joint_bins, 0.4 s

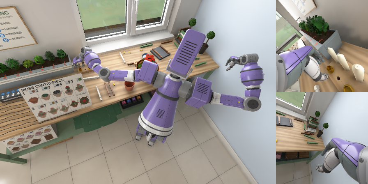R joints 41 100 25 112 102 -83 18, 423 -371 1156, 1 0 -100, 99 14 1, 22, tips 15 21 124, 15 73 125, 6 43 74, -10 40 66. L joints -26 65 75 58 38 -80 65, 95 838 897, 1 -1 -100, 49 -87 1, 41, tips 15 -19 124, 24 -74 126, 7 -75 125, -10 -40 66. Torso joints 373. Base. Camera -592 74 1947, 52 13 -84, 37 -93 9

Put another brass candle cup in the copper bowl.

128 128 128 128 128 128 128 58 128 128 128 128 128 128 128 128 128 128 128 128 128 130 127 124 127 128 130 108 128 128 128 128 128 128 128 128 128 128 128 128 128 128 128 128
